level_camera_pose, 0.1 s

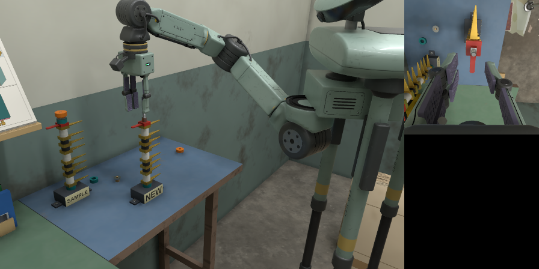R -170 302 922, 1 100 1, 84 0 -55, 38. Base. Camera 608, 1 39 92, 100 -3 0
R458575481501600501584500445038 B500500500

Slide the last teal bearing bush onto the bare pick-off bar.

R456570482502600504591500458038
